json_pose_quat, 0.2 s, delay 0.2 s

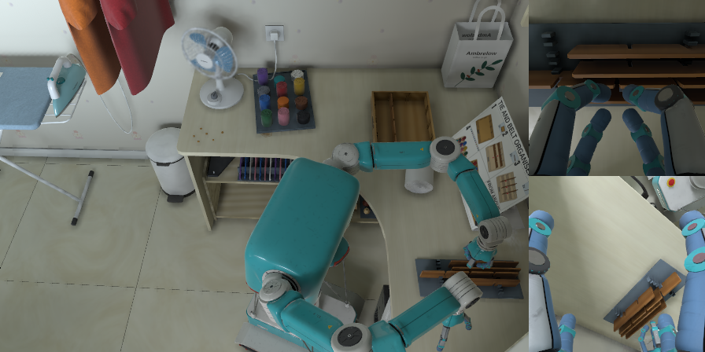R 480 -144 294, 0 0 -100, -21 98 0, 126, tips 0 -73 123, 72 0 123, 0 72 123, -72 0 123. L 554 176 116, 0 0 -100, 39 92 0, 20, tips 0 16 123, 17 0 123, 0 -17 123, -17 0 123. Base. Camera 317 -709 1621, -30 50 -81, 90 43 -7
{"right": {"position": [0.480, -0.144, 0.294], "rotation": [0.002, 0.107, -0.994, 0.001], "gripper": 0.126, "thumb": [0.000, -0.073, 0.123], "index": [0.072, 0.000, 0.123], "middle": [0.000, 0.072, 0.123], "ring": [-0.072, 0.000, 0.123]}, "left": {"position": [0.554, 0.176, 0.116], "rotation": [0.001, 0.197, 0.980, 0.002], "gripper": 0.020, "thumb": [0.000, 0.016, 0.123], "index": [0.017, 0.000, 0.123], "middle": [0.000, -0.017, 0.123], "ring": [-0.017, 0.000, 0.123]}, "base": [0.000, 0.000, 0.000]}

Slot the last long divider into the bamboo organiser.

{"left": {"position": [0.549, 0.188, 0.076], "rotation": [0.000, 0.197, 0.980, 0.002], "gripper": 0.021}}
